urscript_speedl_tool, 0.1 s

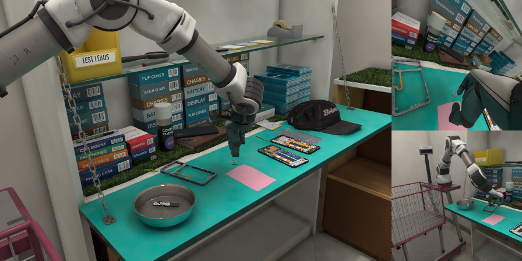R 88 425 882, -1 100 2, -5 -2 100, 11, tips 17 29 106, 17 65 108, 6 43 74, -10 40 66. Camera 489, -2 37 93, 100 5 0

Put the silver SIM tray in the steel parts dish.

speedl(in_tool([-0.073, 0.065, 0.006, 0.00, 0.00, -0.05]), a=5)
rq_move(227)
set_thumb([0.000, 0.000, 0.000])
set_index([0.000, 0.000, 0.000])
set_middle([0.000, 0.000, 0.000])
set_ring([0.000, 0.000, 0.000])
